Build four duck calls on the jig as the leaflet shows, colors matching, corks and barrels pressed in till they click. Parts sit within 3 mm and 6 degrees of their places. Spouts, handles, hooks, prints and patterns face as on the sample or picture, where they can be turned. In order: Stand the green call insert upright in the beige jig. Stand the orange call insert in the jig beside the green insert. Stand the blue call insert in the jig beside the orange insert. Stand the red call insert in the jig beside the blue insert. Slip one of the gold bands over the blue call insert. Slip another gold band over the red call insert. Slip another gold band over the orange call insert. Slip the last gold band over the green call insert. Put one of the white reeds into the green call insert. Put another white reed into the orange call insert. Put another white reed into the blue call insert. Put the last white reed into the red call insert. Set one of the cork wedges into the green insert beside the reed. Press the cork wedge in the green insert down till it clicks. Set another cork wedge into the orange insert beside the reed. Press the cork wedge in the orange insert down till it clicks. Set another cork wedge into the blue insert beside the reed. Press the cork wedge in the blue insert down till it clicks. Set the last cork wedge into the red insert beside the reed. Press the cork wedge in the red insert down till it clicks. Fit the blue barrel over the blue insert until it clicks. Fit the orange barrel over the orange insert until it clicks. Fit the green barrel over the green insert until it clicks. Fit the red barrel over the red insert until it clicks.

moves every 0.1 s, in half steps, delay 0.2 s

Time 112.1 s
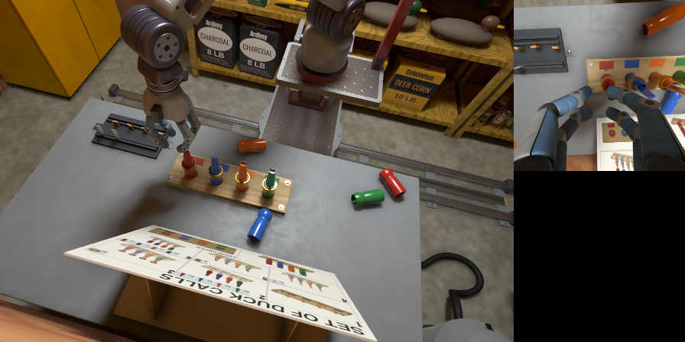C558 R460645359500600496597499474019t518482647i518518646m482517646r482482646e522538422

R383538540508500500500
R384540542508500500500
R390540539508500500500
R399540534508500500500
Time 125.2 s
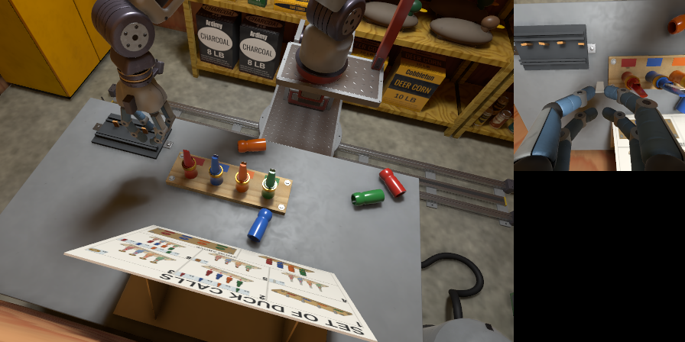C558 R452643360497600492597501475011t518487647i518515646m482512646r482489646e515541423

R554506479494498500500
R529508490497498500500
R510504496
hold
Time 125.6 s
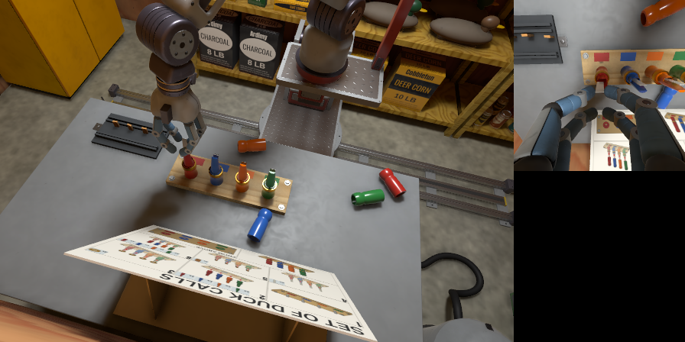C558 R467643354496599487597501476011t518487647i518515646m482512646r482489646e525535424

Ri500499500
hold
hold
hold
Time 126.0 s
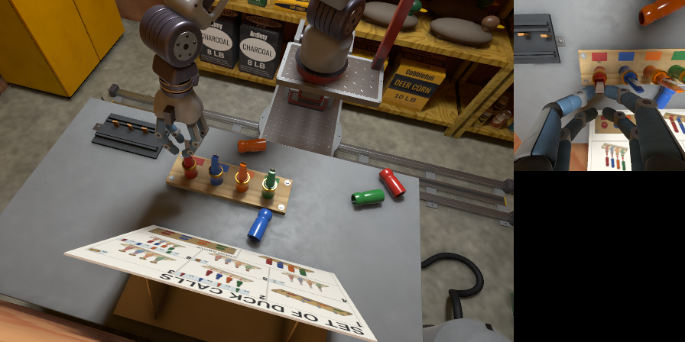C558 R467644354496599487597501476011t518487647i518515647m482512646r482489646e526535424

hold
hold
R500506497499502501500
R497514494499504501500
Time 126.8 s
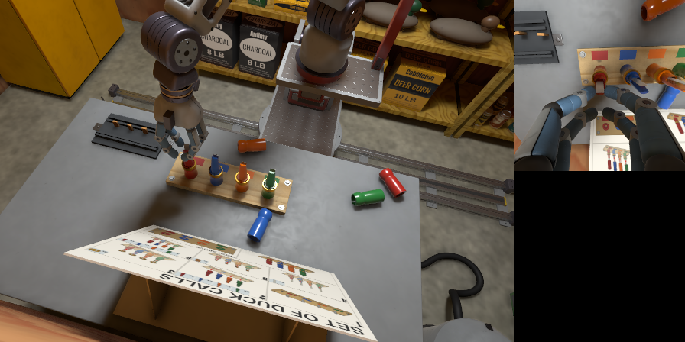C558 R467647353495599486597501474012t518488647i518515647m482512646r482489646e525536423

Ri500499500
Rt500499500i500501500
R500500500m500501500r500499500
Rt500498500i500502500m500502500r500498500
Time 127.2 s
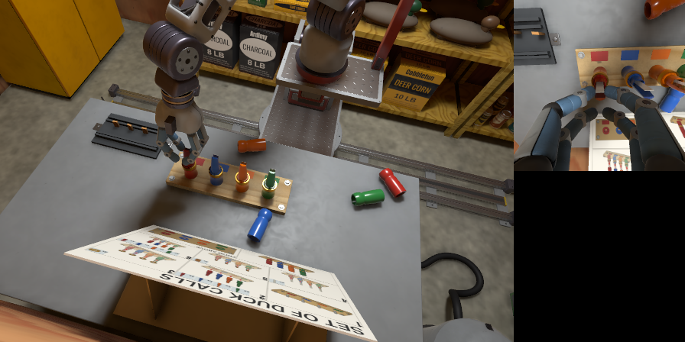C558 R467650353495599486597501475012t518487647i518515647m482512646r482489646e524537422

Rt500498500i500502500m500503500r500497500
Rt500496500i500504500m500505500r500494500
Ri500502500
Rm500503500r500496500
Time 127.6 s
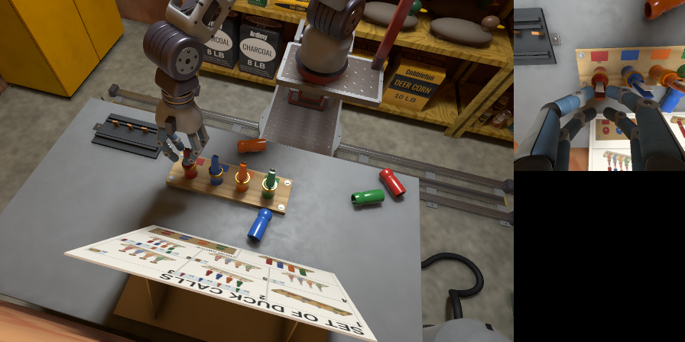C558 R467650353495599486597501475017t518484647i518517647m482514646r482486646e524537422

Rt500499500
Rm500501500
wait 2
R499486501
R497472505
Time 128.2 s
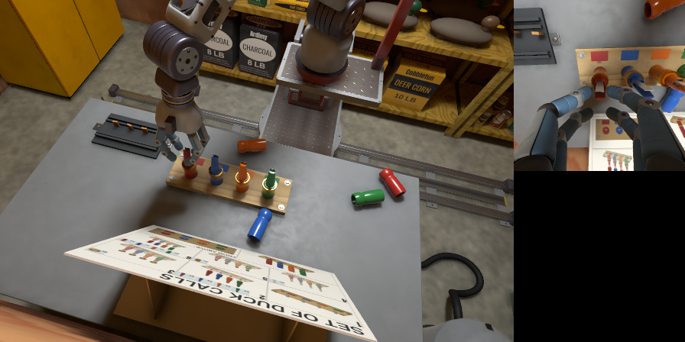C558 R467650353495599486597501475021t518482647i518519647m482518646r482482646e524537422

R483470520501502499500
R467482535
R447508555506504497500
R435534569509504498500
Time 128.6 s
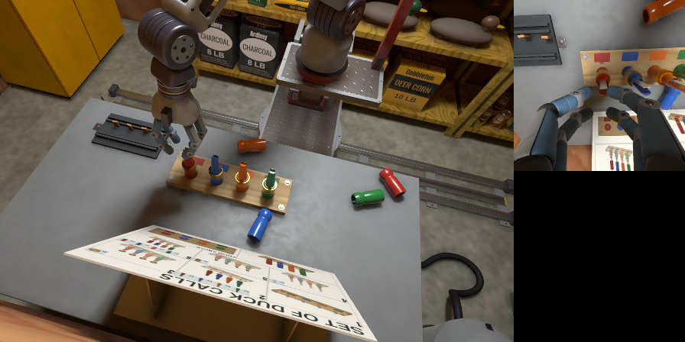C558 R465645356496599487597501474021t518482647i518519647m482518646r482482646e525536424

R431556575509506498500
R432564574506506497500i500499500
R440572565506504497500
R450572552507504499500
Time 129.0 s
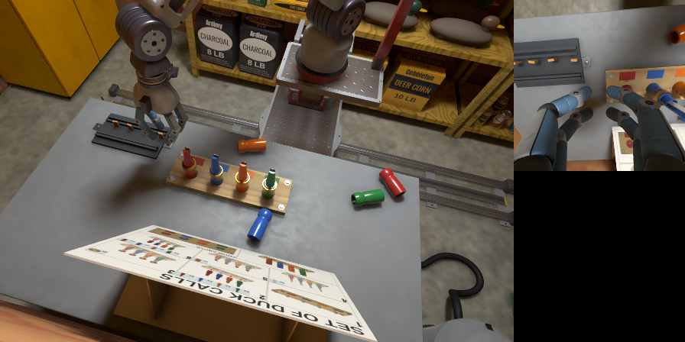C558 R452653371497600492596500471021t518482647i518519647m482518646r482482646e517538426

R471558534
R486540515
R497520505
hold
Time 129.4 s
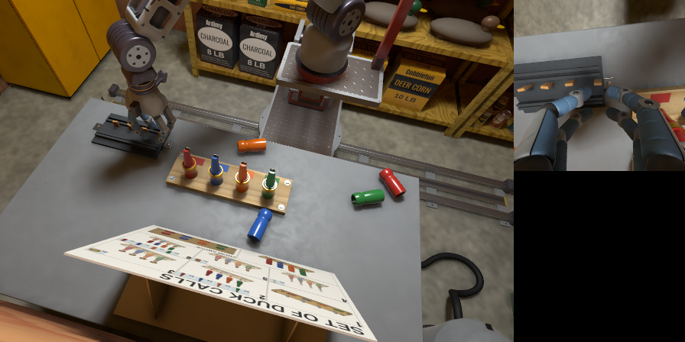C558 R443666380499600495595500468020t518482647i518518647m482518646r482482646e506545426

hold
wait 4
R500508500
R501516499
R501520499
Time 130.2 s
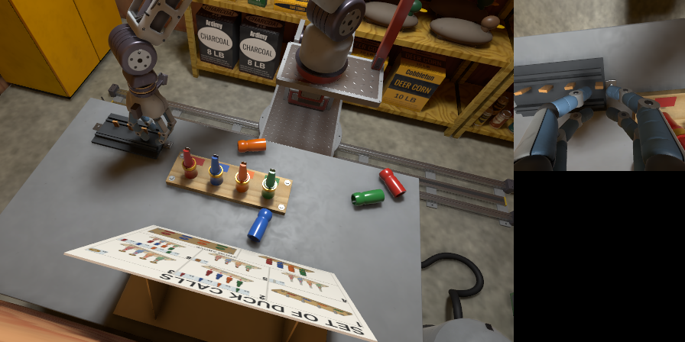C558 R443668381498600495595500468020t518482647i518518647m482518646r482482646e505546426

R500518500
hold
R500504500
hold
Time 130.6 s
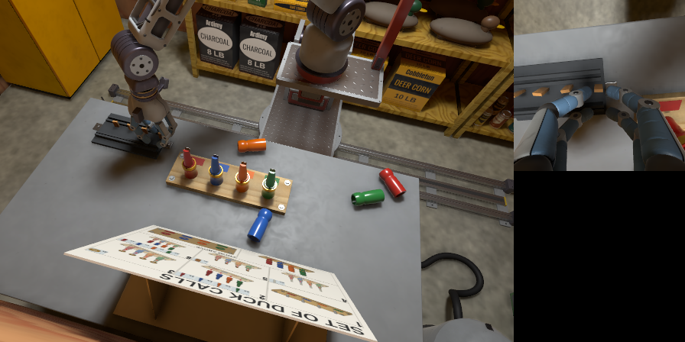C558 R443672380498600495595500469020t518482647i518518647m482518646r482482646e504547425

Rt500504500i500496500m500497500r500503500
Rt500502500i500498500m500499500r500501500
Ri500498500m500499500r500502500
Rt500502500i500498500m500498500r500502500
Ri500498500m500499500r500501500
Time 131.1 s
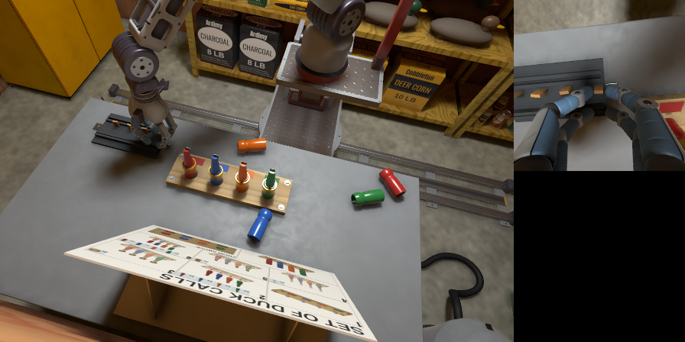C558 R443672380498600495595500468015t518485647i518515647m482516646r482484646e504548425

Ri500498500r500501500
Rm500498500r500502500
Rt500502499i500498499m500499500r500501500
Ri500497499r500501500
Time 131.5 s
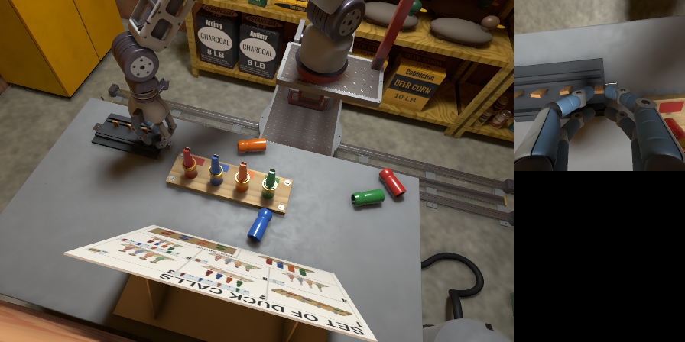C558 R443672380498600495595500468012t518486647i518514647m482515646r482485646e504548425

hold
hold
R500484500
R504464496
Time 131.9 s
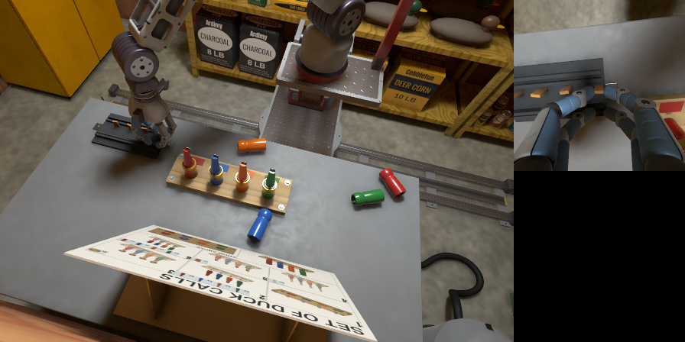C558 R443672380498600495595500468011t518487646i518514647m482514646r482486646e504547425

R526438487497498500500
R552426475497496500500
R577424463496496501500
R595438453496496501500
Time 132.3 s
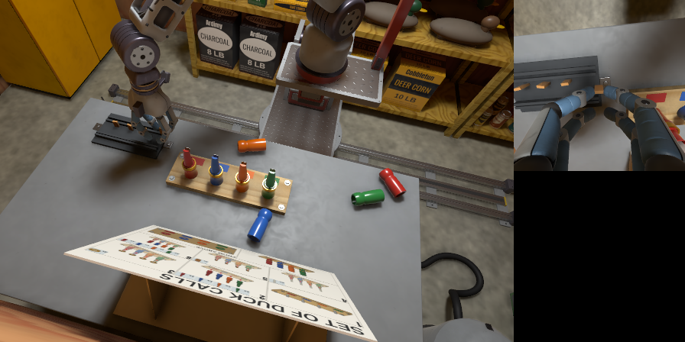C558 R446663379498600494595500469011t518487646i518513647m482514646r482486646e508544426

R605448449494496500500
R609460448494496500500
R609466448493496501500
R611470447493494501500
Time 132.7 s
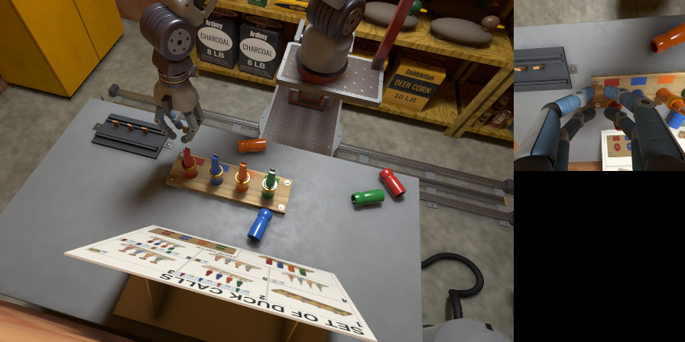C558 R466650368497600491596500472011t518487646i518513647m482514646r482486646e523534429

R612476445493494501500
R614480444493496501500
R614486444493496501500
R612496445493494501500
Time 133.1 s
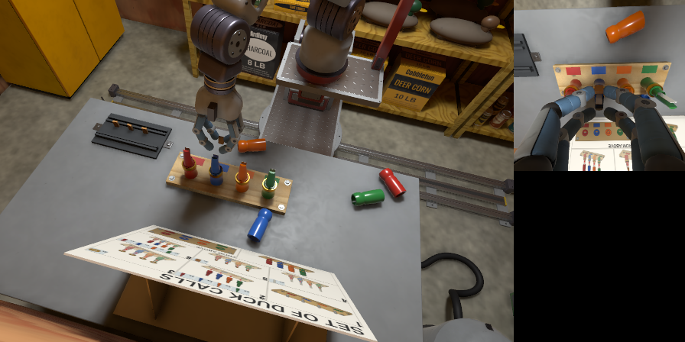C558 R490644357496599486597501476011t518487646i518513647m482514646r482486646e537529430

R605514449494494500500
R589530455494496500500
R555540472
R526536487
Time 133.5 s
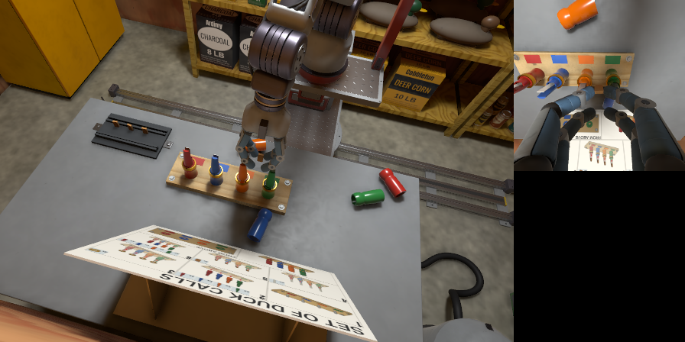C558 R513645345495598481598501479011t518487646i518513647m482514646r482486646e546527429

R507522496
R501508501499500499500
R499500501
hold
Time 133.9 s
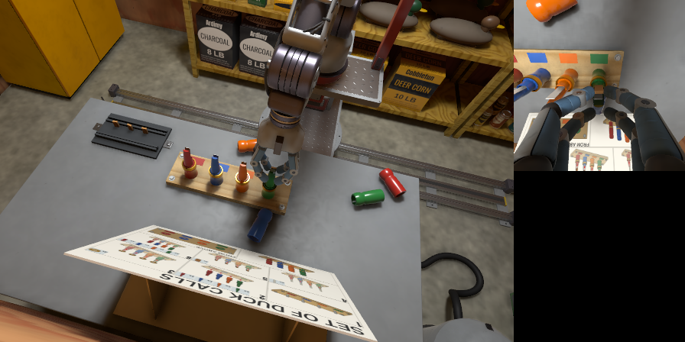C558 R518651343495598480598501479011t518487646i518513647m482514646r482486646e548529424

hold
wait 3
R497502494499502499500
R495504488497504497500
R495508488
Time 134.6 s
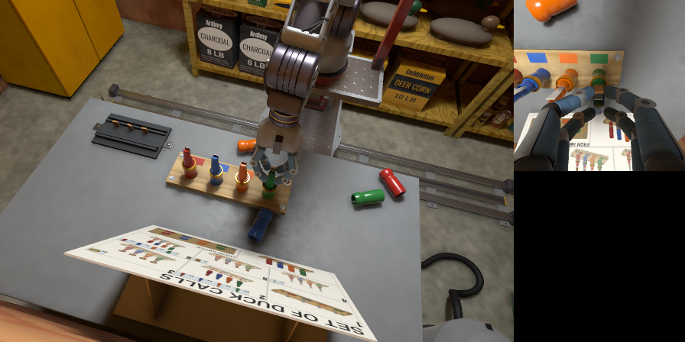C558 R518651343496598480598500479011t518487646i518513647m482514646r482486646e548529424

R498510491500504497500
R499512496
R499512499t500501500i500498500
Ri500499500
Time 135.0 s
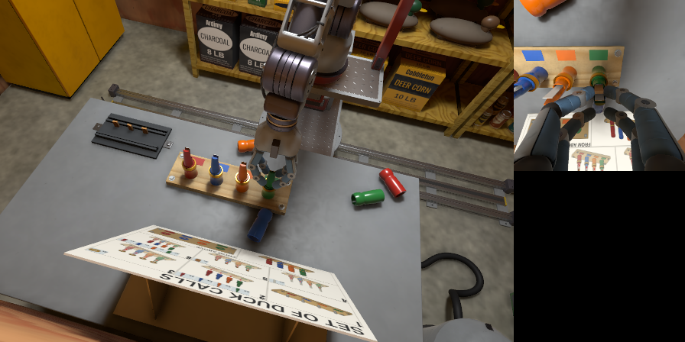C558 R518652341497598479597498477011t518487646i518513647m482514646r482486646e546530422

Rt500499500i500501500
Rm500501500r500499500
Rt500499500i500501500m500502500r500498500
Rt500499500i500502500
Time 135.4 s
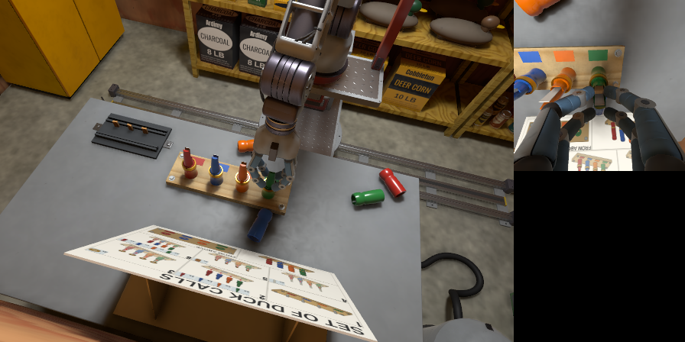C558 R517654340497598479597498476012t518486647i518514647m482514646r482486646e546530421

Rt500499500r500498500
Rt500498500
hold
hold
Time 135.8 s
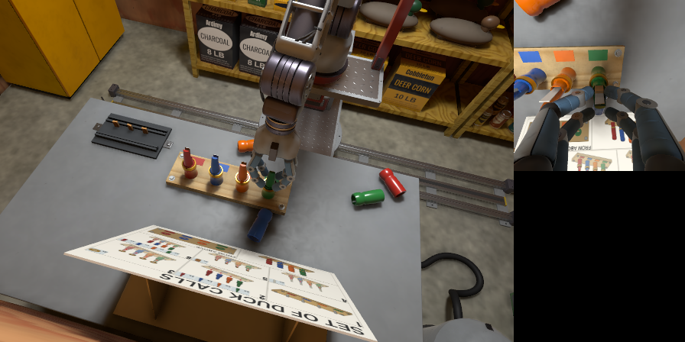C558 R517654340497598479597498476015t518485647i518516647m482516646r482484646e546530421

hold
R500488500t500501500i500499500
R500474500501500501500t500502500i500497500m500499500r500501500
R500466500504500502500i500497499
R501470501506500500500t500508497i500487495m500488496r500512496
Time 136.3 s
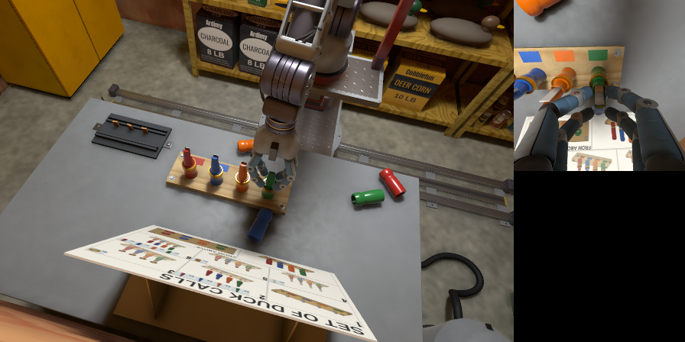C558 R517653340497598479597498476017t518483647i518516647m482516646r482484646e546530422

R504476513504500502500t500501500i500498500m500499500r500501500
R507480526504500502500t500503501i500497501m500498501r500502501
R512492543t500502501i500499502m500499502r500501502
R514504552t500504500i500496501
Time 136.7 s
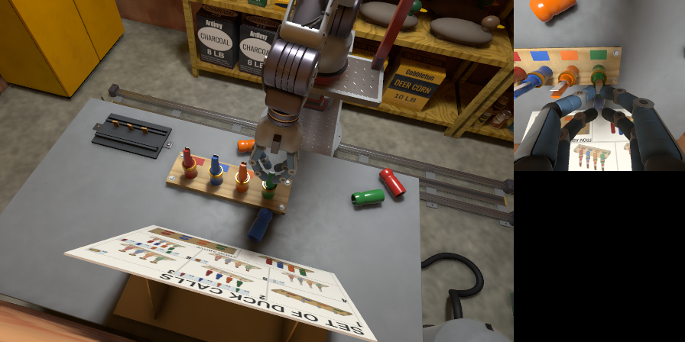C558 R518647341496598482597499476003t518489645i518508645m482510645r482490645e548528425

R509520537t500505500i500495500m500495500r500505500
R502534511t500505500m500495500r500505500
R499542499t500504500m500495500r500505500
R499538499t500510495i500483492m500485493r500515493
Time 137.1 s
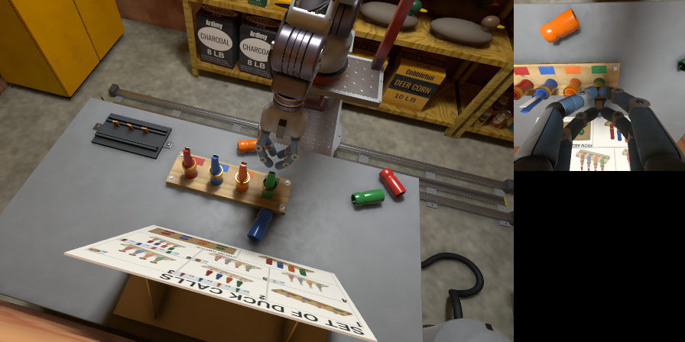C558 R520647350496598483597500476000t518492647i518507647m482509647r482491647e550526431

R499532499t500506497i500490496m500492496r500508496
R499526499t500504498i500493497m500495497r500506497
R500528500r500505498
R500536500t500504498i500494497r500504499
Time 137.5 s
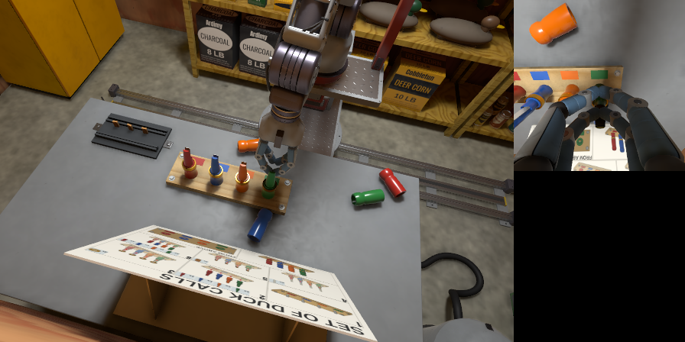C558 R520654350496598483597500476000t518494647i518505647m482506646r482494646e548528426

R501542499m500495499
R501548499t500503498i500494497m500495500
R500548500
Rm500495501r500504501
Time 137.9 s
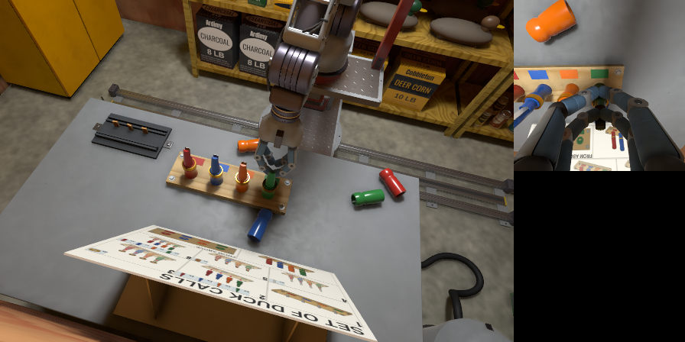C558 R520655350495598480597500476000t518493647i518506647m482507644r482494644e548528426

hold
Ri500495498
R501542499
R503530500
